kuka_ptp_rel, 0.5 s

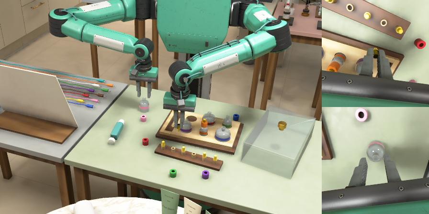R joints 91 44 -100 128 -96 82 -97, 433 -151 80, 0 1 -100, 2 -100 -1, 32. L joints 100 16 -109 80 102 -76 62, 655 35 103, 1 0 -100, 2 -100 0, 9. Torso joints 602. Base. Camera 1887 215 959, -83 -17 -53, -21 98 1

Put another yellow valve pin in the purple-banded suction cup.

R: PTP_REL {A1 0.01, A2 0.01, A3 0.03, A4 -0.15, A5 0.11, A6 0.00, A7 -0.17}
L: PTP_REL {A1 3.50, A2 5.83, A3 -0.60, A4 16.14, A5 -1.31, A6 1.28, A7 9.79}
L: GRIP(7.4)
